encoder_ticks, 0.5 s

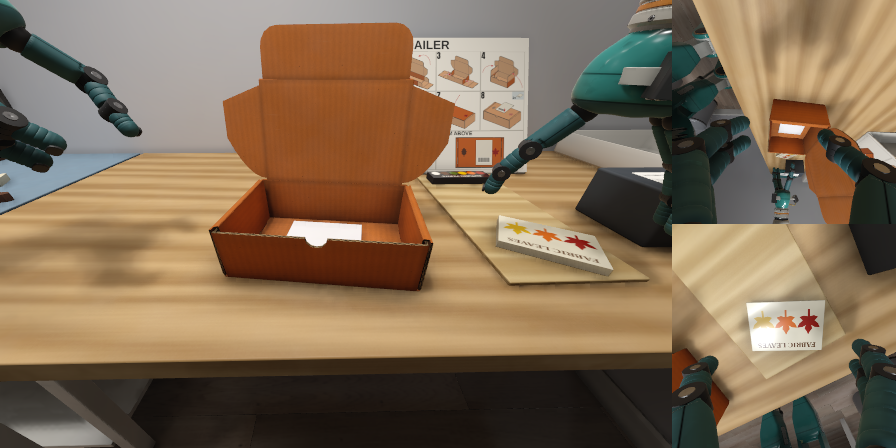R joints 127 77 -124 117 -78 55 -6, 436 -263 880, 1 2 -100, -49 -87 -3, 126, tips 0 -79 143, 12 78 144, -12 78 144. L joints 74 92 -57 113 -56 63 31, 428 229 953, -1 -57 -82, 100 -2 -1, 72, tips 0 45 146, 12 -44 147, -12 -44 146. Torso joints 440. Base. Head 0 32. Camera 194 0 1000, 85 0 -53, 0 -100 0
3498,2923,635,3378,1159,2679,1976,126,0,-79,143,12,78,144,-12,78,144,2893,3094,1401,3338,1416,2764,2403,72,0,45,146,12,-44,147,-12,-44,146,440,0,0,2048,2048,2411

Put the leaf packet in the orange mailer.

3490,2922,632,3363,1155,2678,1979,126,0,-80,143,12,78,144,-12,79,144,2893,3093,1401,3337,1416,2764,2403,72,0,45,145,12,-44,147,-12,-44,146,440,0,0,2048,2048,2411
